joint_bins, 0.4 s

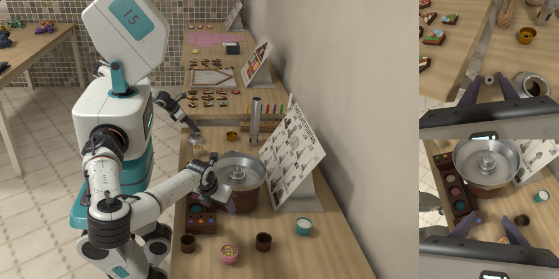R joints 113 75 -120 133 -88 51 -5, 387 -190 131, 25 43 -87, 87 -50 0, 78. L joints 92 129 -126 127 -146 31 49, 289 553 19, 60 24 -77, 37 -93 0, 51. Torso joints 330. Base. Camera 336 -1056 910, 1 86 -51, 100 -2 0

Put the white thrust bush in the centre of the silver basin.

128 128 128 128 128 128 128 156 128 128 128 128 128 128 128 0 128 128 128 128
